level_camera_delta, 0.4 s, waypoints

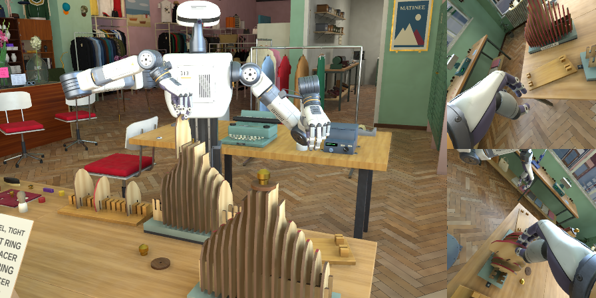R -150 245 1384, 0 100 0, 95 0 -31, 2, tips 16 41 124, 21 58 125, 4 57 124, -10 40 67, -22 39 60. L 302 345 1334, 0 100 0, -11 0 99, 23, tips 15 -28 124, 23 -66 126, 6 -66 125, -10 -40 66, -22 -39 60. Base. Camera 637, 0 26 97, 100 1 0

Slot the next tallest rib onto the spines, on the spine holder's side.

R661479458501500499498t500509497i499496498m500496498r500500500l500500499 L500500500500500500501t500501500i499500500m500500500r500500501l500500500
